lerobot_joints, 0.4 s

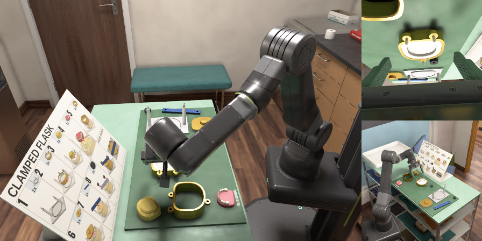R joints -48 41 69 -29 91 128, 522 273 91, 16 -55 -82, 96 27 0, 110. Torso joints 329. Base. Camera 353 864 652, 17 -81 -56, -98 -19 -2
{"j1.pos": -48.4, "j2.pos": 41.3, "j3.pos": 68.6, "j4.pos": -28.8, "j5.pos": 90.5, "j6.pos": 127.8, "grip.pos": 100, "t1.pos": 328.7, "forward.pos": 0.0, "left.pos": 0.0, "turn_left.pos": 0.0}

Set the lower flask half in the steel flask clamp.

{"j1.pos": -46.4, "j2.pos": 42.6, "j3.pos": 74.0, "j4.pos": -29.7, "j5.pos": 83.8, "j6.pos": 129.5, "grip.pos": 100, "t1.pos": 328.6, "forward.pos": 0.1, "left.pos": 0.2, "turn_left.pos": 0.0}
